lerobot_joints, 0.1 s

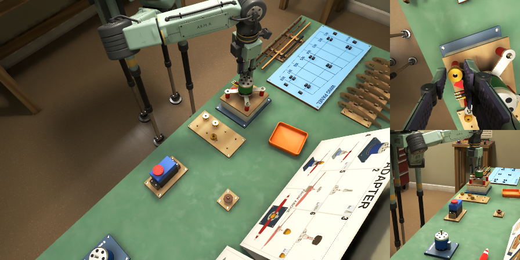R joints 51 114 -73 114 119 -94 163, 621 90 965, 0 0 -100, 99 -10 0, 25. Torso joints 591. Camera 1095 -364 1648, -47 24 -85, 56 83 -8
{"j1.pos": 50.8, "j2.pos": 114.0, "j3.pos": -73.1, "j4.pos": 113.7, "j5.pos": 118.9, "j6.pos": -94.4, "j7.pos": 163.5, "grip.pos": 21, "t1.pos": 591.1}

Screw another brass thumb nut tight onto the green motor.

{"j1.pos": 50.9, "j2.pos": 114.0, "j3.pos": -72.9, "j4.pos": 113.7, "j5.pos": 119.0, "j6.pos": -94.5, "j7.pos": 163.2, "grip.pos": 29, "t1.pos": 591.1}
